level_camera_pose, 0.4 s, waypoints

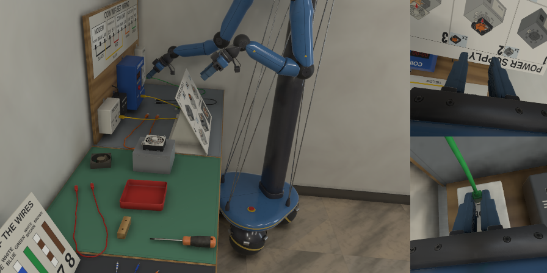R -308 720 2188, -68 73 4, -6 0 -100, 13. L 28 507 1597, -70 71 -4, 5 0 -100, 34. Base. Camera 805, 3 46 89, 100 -6 0
R423680797432573504494500400013 L507627649430571496505500400034 B500500500

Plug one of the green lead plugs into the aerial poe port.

R422680797431572504494500400000
